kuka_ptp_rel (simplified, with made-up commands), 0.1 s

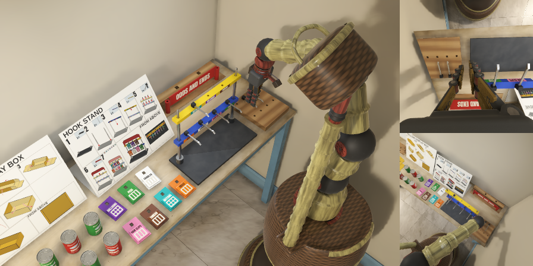R joints 6 -9 28 105 3 50 -21, 498 -34 170, 10 3 -99, -23 97 1, 14. Torso joints 59. Base. Camera -422 840 1481, 52 -35 -78, -54 -84 1

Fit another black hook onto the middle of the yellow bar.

PTP_REL {A1 1.32, A2 1.96, A3 0.75, A4 -1.23, A5 0.32, A6 -1.91, A7 -1.67}
